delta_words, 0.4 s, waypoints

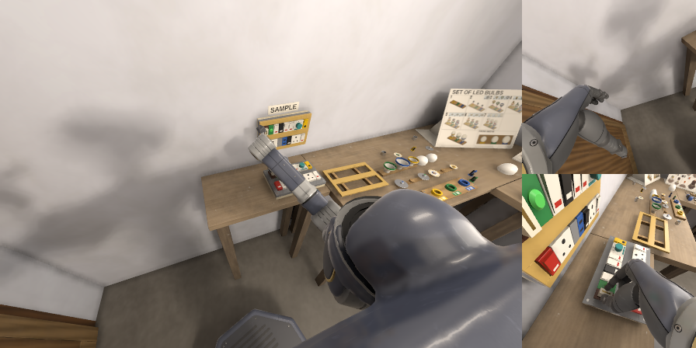R 56 522 553, -25 91 33, 95 17 27, 0, tips 15 36 124, 16 57 126, 6 45 63, -10 43 56, -22 42 51. L -467 272 29, 0 100 0, 57 0 -82, 96, tips 15 12 123, 21 -106 124, 4 -106 125, -13 -107 122, -28 -104 102. Base. Head -35 45. Camera 587, 0 70 71, 100 0 0

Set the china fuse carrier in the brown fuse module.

R left 4 down 4 away 2 tipnear 1 close 1t501517494i503482493m500500500r500500500l501499501 L right 0 B500500500
